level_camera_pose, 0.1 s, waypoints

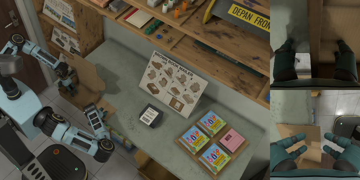R -172 1522 829, 15 97 21, -59 26 -76, 40, tips 19 -28 112, 19 28 113, -19 28 113, -19 -28 113. L -420 1527 1079, 1 100 -1, 80 -2 -60, 112, tips 19 66 131, 19 -66 131, -19 -66 131, -19 66 131. Base. Camera 1541, 3 82 58, 100 -4 0
R457881457515597521441526424040t500500500i500500500m500500500r500500500 L395882520501600499580498440112t500500500i500500500m500500500r500500500 B500500500

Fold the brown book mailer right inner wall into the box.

R456881457516597521442526423040i500500501 L395883520501600500580499440111t500497501i500503500m500503501r500498501
